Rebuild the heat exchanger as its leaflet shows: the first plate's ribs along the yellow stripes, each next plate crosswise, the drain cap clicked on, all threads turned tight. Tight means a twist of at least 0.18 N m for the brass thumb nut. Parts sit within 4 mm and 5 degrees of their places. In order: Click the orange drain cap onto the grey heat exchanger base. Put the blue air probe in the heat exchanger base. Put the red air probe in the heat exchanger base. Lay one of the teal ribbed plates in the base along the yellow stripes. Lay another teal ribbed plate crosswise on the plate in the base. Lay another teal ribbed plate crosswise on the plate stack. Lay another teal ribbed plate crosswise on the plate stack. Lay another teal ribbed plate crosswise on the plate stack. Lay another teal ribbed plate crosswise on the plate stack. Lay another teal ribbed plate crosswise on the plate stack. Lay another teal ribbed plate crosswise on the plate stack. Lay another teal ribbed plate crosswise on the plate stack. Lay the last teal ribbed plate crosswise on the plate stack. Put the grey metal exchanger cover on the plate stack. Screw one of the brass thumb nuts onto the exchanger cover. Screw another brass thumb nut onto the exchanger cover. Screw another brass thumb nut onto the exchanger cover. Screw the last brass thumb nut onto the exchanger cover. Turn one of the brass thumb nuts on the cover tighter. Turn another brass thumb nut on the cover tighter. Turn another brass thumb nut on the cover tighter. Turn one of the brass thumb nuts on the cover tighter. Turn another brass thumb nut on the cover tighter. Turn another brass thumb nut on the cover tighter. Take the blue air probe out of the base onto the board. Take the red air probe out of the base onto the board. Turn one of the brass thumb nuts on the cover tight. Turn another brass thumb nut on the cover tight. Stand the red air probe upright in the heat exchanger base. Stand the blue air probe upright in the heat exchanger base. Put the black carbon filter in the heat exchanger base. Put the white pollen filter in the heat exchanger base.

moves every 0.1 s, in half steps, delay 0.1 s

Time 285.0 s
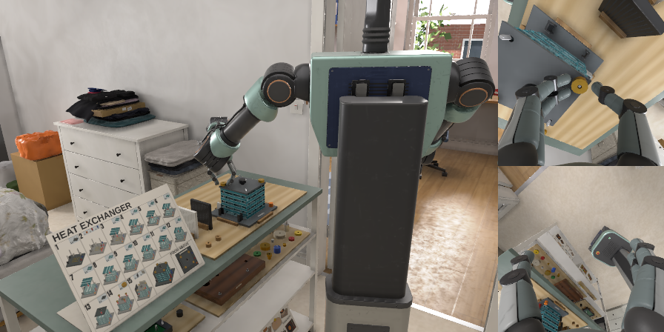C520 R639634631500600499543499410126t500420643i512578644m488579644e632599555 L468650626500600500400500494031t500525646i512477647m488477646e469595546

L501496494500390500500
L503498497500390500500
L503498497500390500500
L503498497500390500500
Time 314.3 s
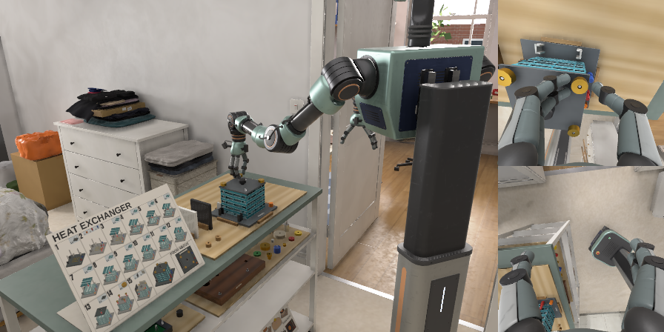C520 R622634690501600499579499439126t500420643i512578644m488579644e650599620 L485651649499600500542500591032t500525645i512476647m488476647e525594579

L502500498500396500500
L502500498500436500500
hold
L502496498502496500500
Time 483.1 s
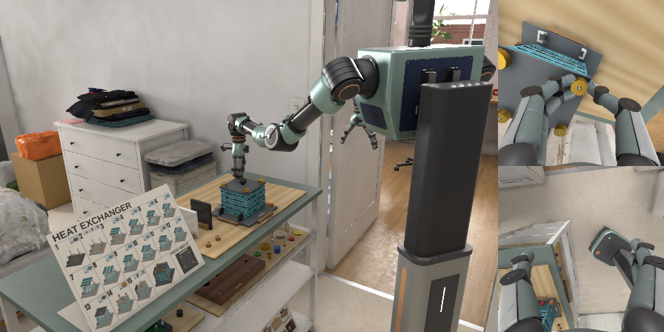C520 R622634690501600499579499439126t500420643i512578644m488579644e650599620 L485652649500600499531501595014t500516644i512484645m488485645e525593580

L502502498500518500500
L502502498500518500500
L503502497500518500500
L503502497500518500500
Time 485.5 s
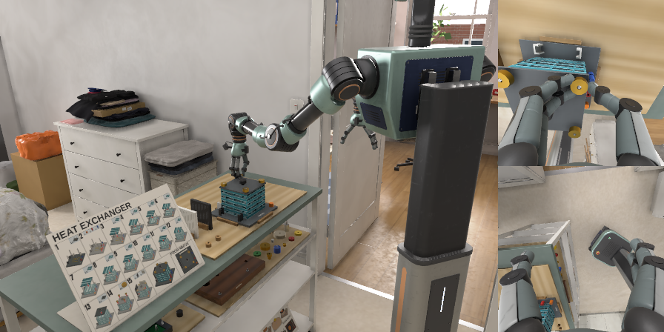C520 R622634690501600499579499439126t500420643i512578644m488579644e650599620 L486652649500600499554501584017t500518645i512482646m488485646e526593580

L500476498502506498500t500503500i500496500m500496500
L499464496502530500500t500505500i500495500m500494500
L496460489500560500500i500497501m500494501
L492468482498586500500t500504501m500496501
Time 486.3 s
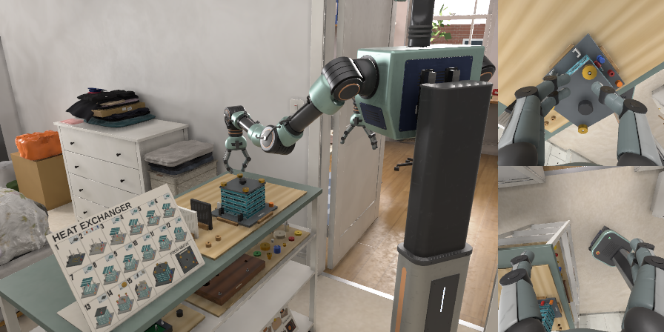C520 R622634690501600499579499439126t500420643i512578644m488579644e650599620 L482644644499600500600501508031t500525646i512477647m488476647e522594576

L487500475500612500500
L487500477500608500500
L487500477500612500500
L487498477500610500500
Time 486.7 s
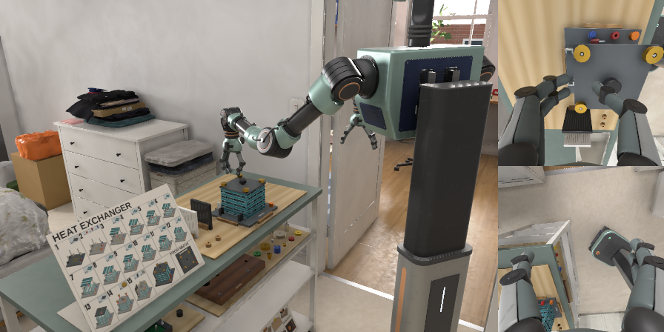C520 R622634690501600499579499439126t500420643i512578644m488579644e650599620 L478645639499600500573501432032t500525646i512476647m488476647e519595571

L488498479500610500500
L487500477500610500500
L487500477500610500500
L487498477500612500500
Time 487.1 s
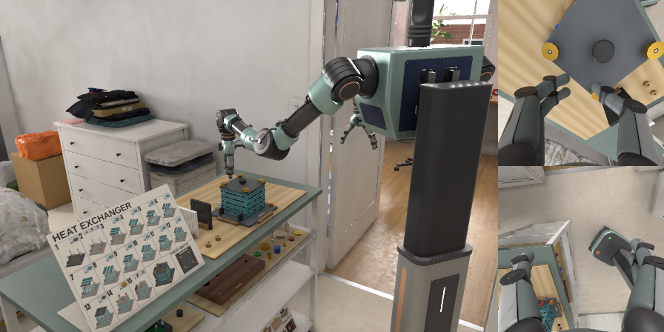C520 R622634690501600499579499439126t500420643i512578644m488579644e650599620 L475645634500600501500501400032t500525646i512476647m488476647e517595567

L487498477500612502500
L487500475500610502500
L485502474500610500500
L485504476500612500500
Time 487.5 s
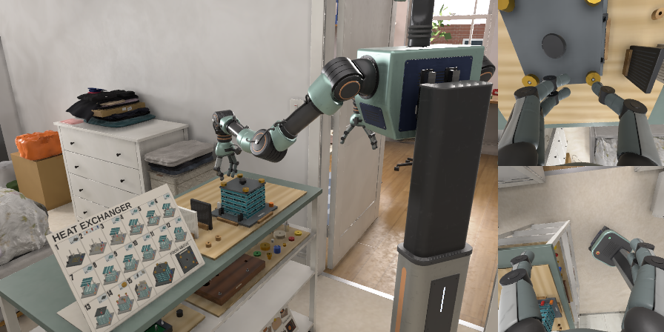C520 R622634690501600499579499439126t500420643i512578644m488579644e650599620 L471645630500600501426500433032t500525646i512476647m488476647e514595562

L486510479498608500500
L493520484498594500500
L500526492500574500500
L503526497500544500500
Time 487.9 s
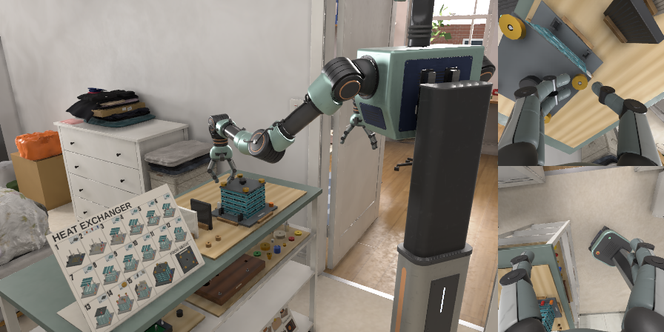C520 R622634690501600499579499439126t500420643i512578644m488579644e650599620 L468649626501600500400501500032t500525646i512476647m488476647e512594560

L502520498500516500500
L502508498
hold
L502506498500500502500
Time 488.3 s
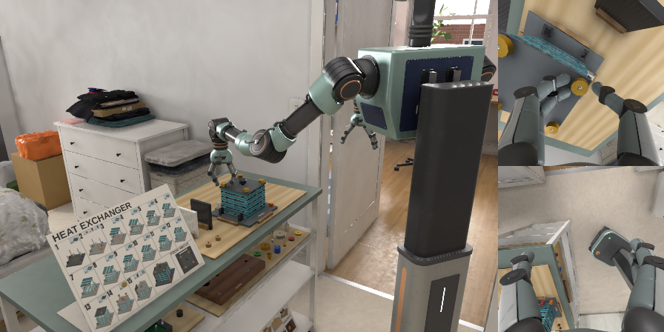C520 R622634690501600499579499439126t500420643i512578644m488579644e650599620 L468652626501600500401501514031t500525646i512476646m488477646e513595560

Li500500501m500498501
hold
Lt500495500i500503501m500503501
Lt500488500i500511501m500511501
L505506497i500512500m500511500
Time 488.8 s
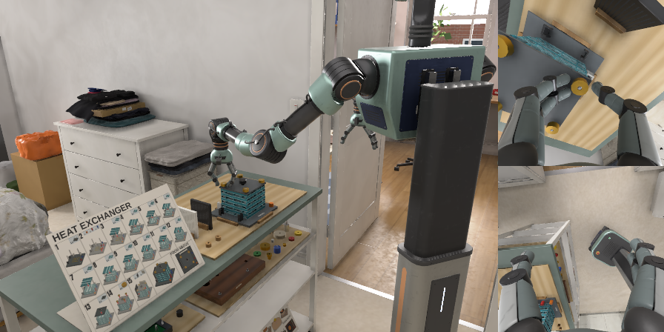C520 R622634690501600499579499439126t500420643i512578644m488579644e650599620 L468652626500600500401500514030t500524646i512476646m488477646e513595560

Lt500494498i500506499m500506499
Lt500488494i500507496m500507496
L503508497500504500500t500487493
L503506497500512500500t500484493i500509496m500510496
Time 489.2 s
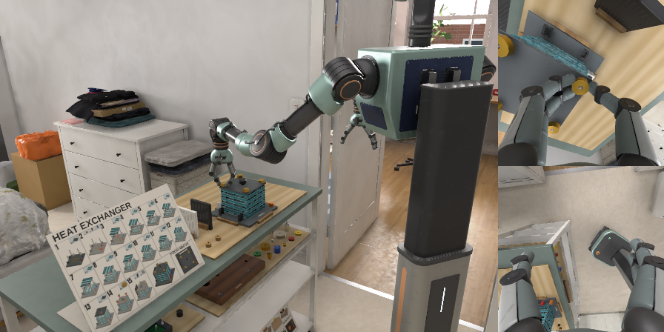C520 R622634690501600499579499439126t500420643i512578644m488579644e650599620 L469652626500600500401500514017t500518646i512484646m488484646e513595560

L503504497500514500500t500481491i500512496m500513496
L505504497500514500500t500480490i500513495m500513495
L505504497500516502500t500479490i500514495m500514495
L505504497500516502500
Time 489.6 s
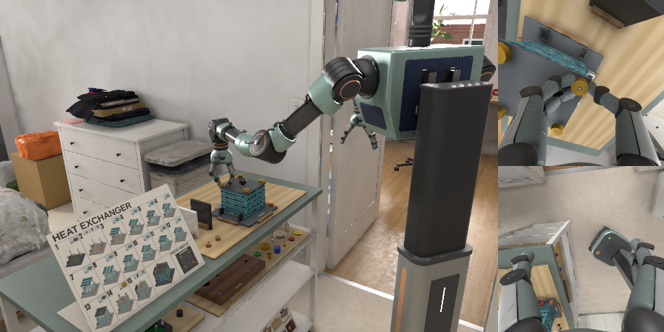C520 R622634690501600499579499439126t500420643i512578644m488579644e650599620 L468652626501600500403500524014t500516644i512484645m488485645e513595560

L505502497500516500500
L505504497500516500500
L505504497500516500500
L505502497500516500500
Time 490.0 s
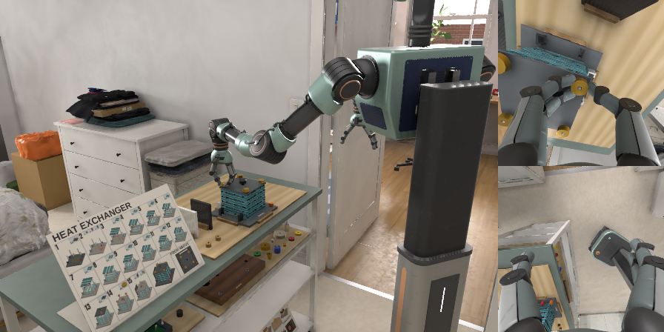C520 R622634690501600499579499439126t500420643i512578644m488579644e650599620 L468652626500600500407500536014t500516644i512484645m488486645e513595560

L505502497498516500500
L505504497498516500500
L505504497500512500500
L502498498500494500500
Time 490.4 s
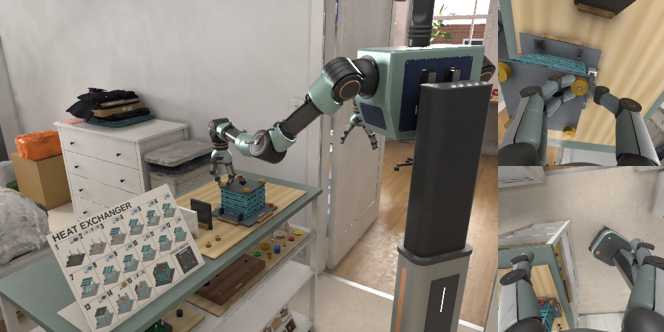C520 R622634690501600499579499439126t500420643i512578644m488579644e650599620 L468652626500600500411501546014t500516644i512484645m488486645e513595560

hold
hold
hold
hold
L503498497502508502500
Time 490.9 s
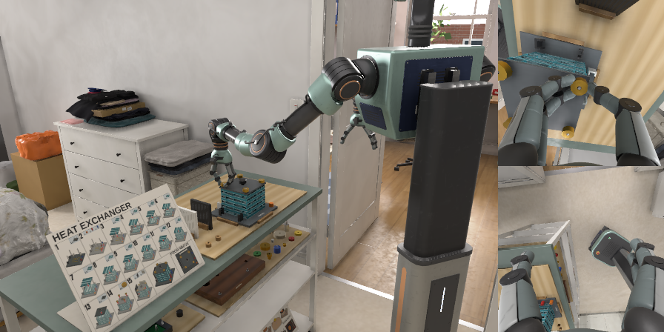C520 R622634690501600499579499439126t500420643i512578644m488579644e650599620 L468652626501600500410501543014t500516644i512484645m488486645e513595560

L502498498502512500500
L502498498500510500500
hold
hold
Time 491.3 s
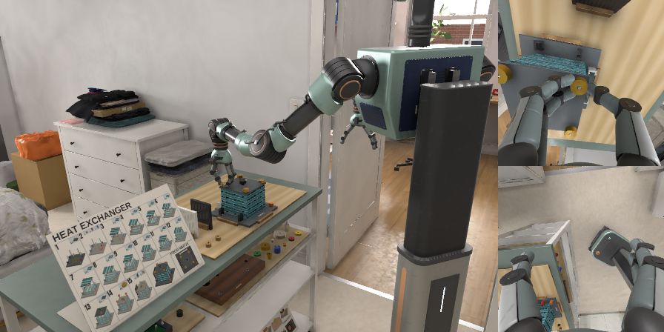C520 R622634690501600499579499439126t500420643i512578644m488579644e650599620 L468652626501600500412501548015t500516644i512483645m488486645e513595560

Lt500484493i500512496m500510496
L503500497t500495498i500504499m500504499
Lt500501500i500499500m500499500
L503498497t500502500i500498500m500498500
L503488497t500502500i500497500m500496500
L503474497500496500500t500503500i500496500m500495500
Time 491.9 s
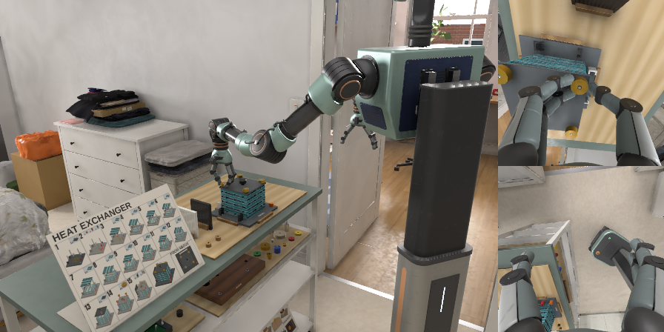C520 R622634690501600499579499439126t500420643i512578644m488579644e650599620 L469652626501600500413500549018t500519645i512482645m488485645e513595560

L510458490500474500500
L522450484500448500500t500503500i500499500m500497500
L534464475500426502500t500503500i500499501m500497501
L544482469500412500500i500498501m500497501
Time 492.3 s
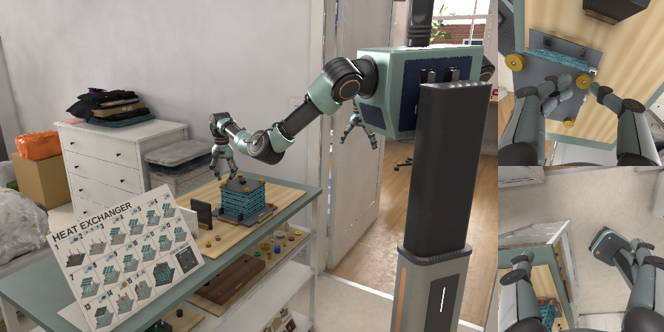C520 R622634690501600499579499439126t500420643i512578644m488579644e650599620 L470645625500600500405501531025t500522645i512478645m488480645e512595557

L544494467500406500500t500502501
L544494469500404500500m500498500
L544496469500406500500
L544496469500406498500m500499500
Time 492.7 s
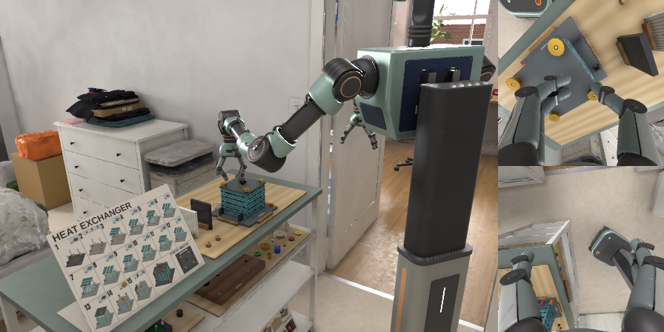C520 R622634690501600499579499439126t500420643i512578644m488579644e650599620 L479643618500600500407500464030t500525646i512477646m488477646e512598546

L544502469500404498500
L542512468500404500500
L539524472500410500500
L527536479500430500500
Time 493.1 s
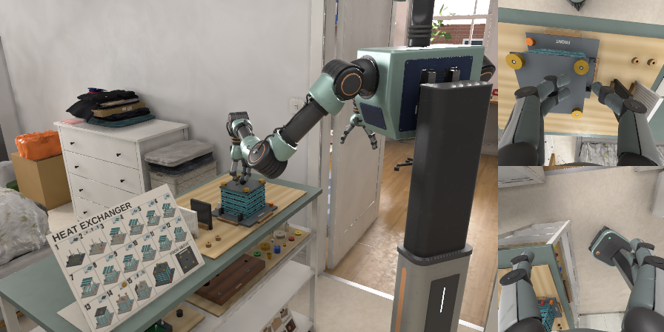C520 R622634690501600499579499439126t500420643i512578644m488579644e650599620 L488644612500600500453500412031t500525646i512477646m488476646e512599536

L515540489500454500500
L507532495500478498500
L502518498
L502508498500500500500
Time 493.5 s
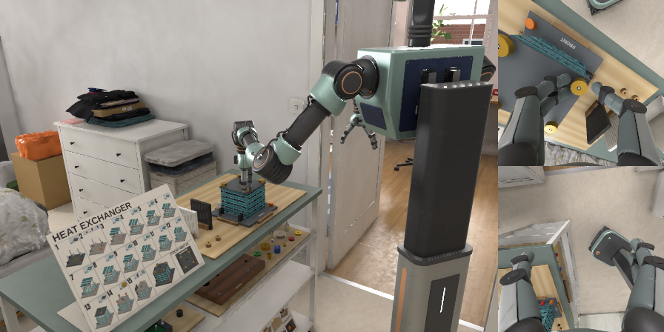C520 R622634690501600499579499439126t500420643i512578644m488579644e650599620 L492652609500600500488500401031t500525646i512477646m488476646e515601533

Li500498501
Lm500498501
Li500497502
Lt500492499i500504501m500504501
L501504496t500488500i500510501m500510501
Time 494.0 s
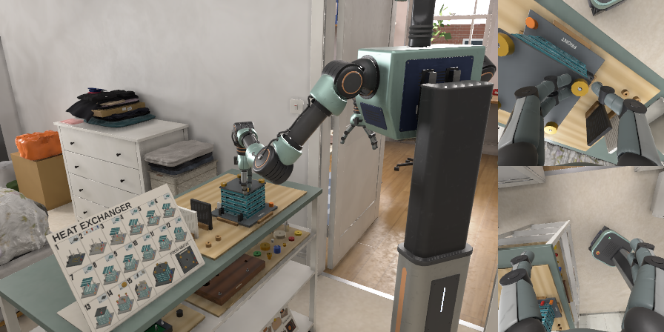C520 R622634690501600499579499439126t500420643i512578644m488579644e650599620 L492652609500600501489501401030t500525646i512478646m488477646e515601533

L499506496t500495500i500507501m500507501
Lt500496498i500502499m500502499
L499506494498504500500t500489494i500505497m500505497
L499506494498510500500t500481491i500511495m500510495
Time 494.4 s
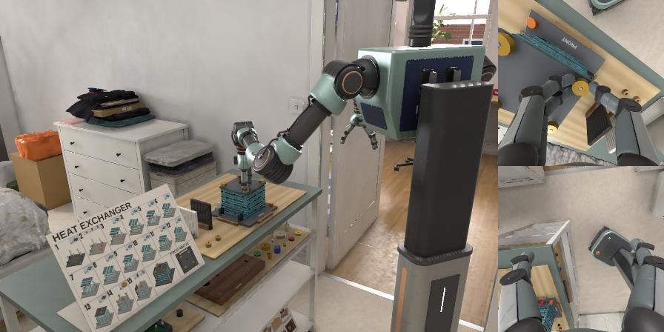C520 R622634690501600499579499439126t500420643i512578644m488579644e650599620 L492652609500600501488501401019t500519646i512483646m488483646e515601533

L501504496498516502500t500480491i500514495m500513495
L500504498498518502500t500480491i500515495m500514495
L500502498498518500500
L500502498498518500500
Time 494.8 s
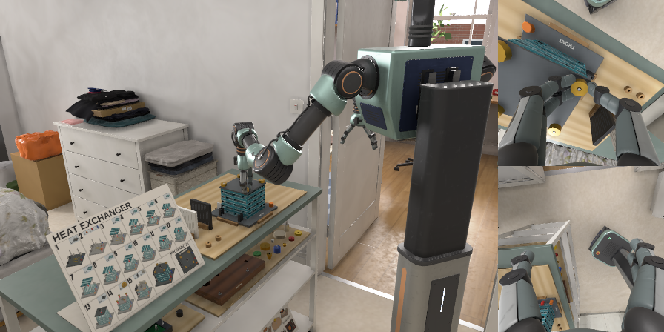C520 R622634690501600499579499439126t500420643i512578644m488579644e650599620 L492652609500600500479500402015t500516644i512484645m488484645e515601533

L500502498500518500500
L501502496500518500500
L501502496498518500500
L503502497498518502500
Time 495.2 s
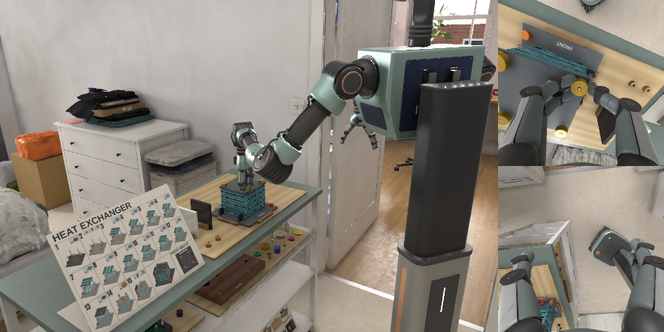C520 R622634690501600499579499439126t500420643i512578644m488579644e650599620 L491652609500600501467501406014t500516644i512485645m488485644e515601533

L503502497500518502500
L503502497500518500500
L501502496498520500500
L500502498498520500500
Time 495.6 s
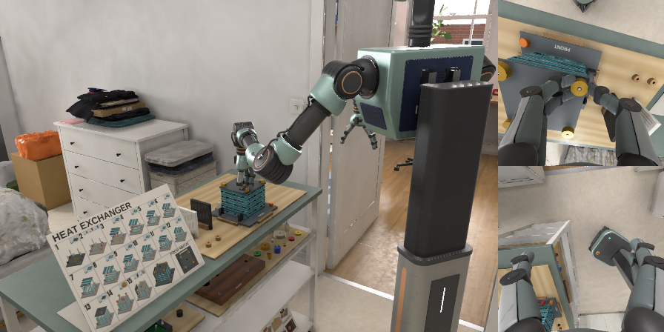C520 R622634690501600499579499439126t500420643i512578644m488579644e650599620 L491652609500600501456501410014t500516644i512485645m488485645e515601533

L503502497500518500500
L503502497500518500500
L503502497500518502500
L503502497498514502500
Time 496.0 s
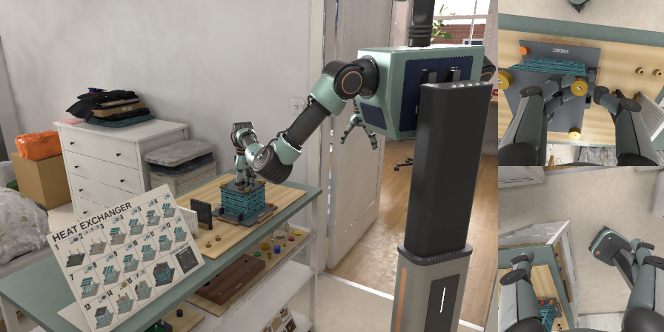C520 R622634690501600499579499439126t500420643i512578644m488579644e650599620 L491652609500600501445501417014t500516644i512484645m488485644e515601533

L503502497498510500500
L503504497500508500500
L503504497500508500500
L503502495500508500500
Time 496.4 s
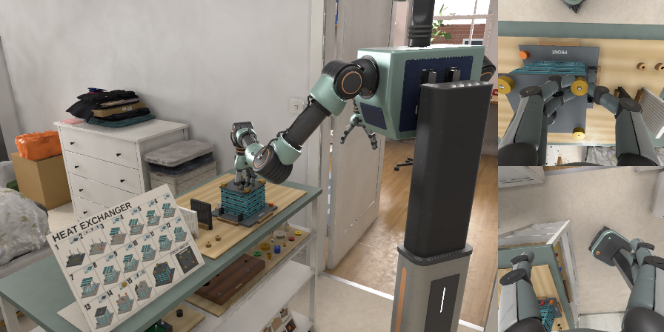C520 R622634690501600499579499439126t500420643i512578644m488579644e650599620 L491652609500600500439500420014t500516644i512484645m488486644e515601533

L505502497498508502500
L505504497498506502500
hold
hold
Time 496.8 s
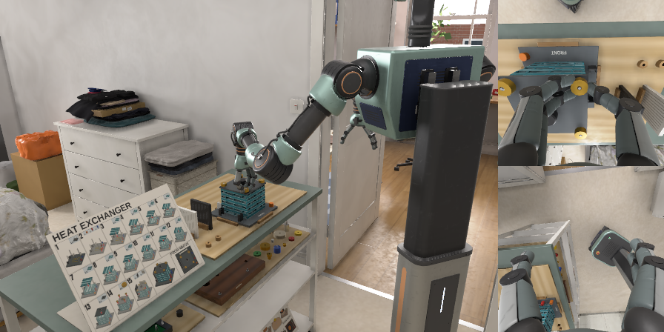C520 R622634690501600499579499439126t500420643i512578644m488579644e650599620 L491652609500600500437500422014t500516644i512484645m488486644e515601534

L503504495500510500500
L503504495500514500500
L505504495498512500500i500516494m500511496
hold
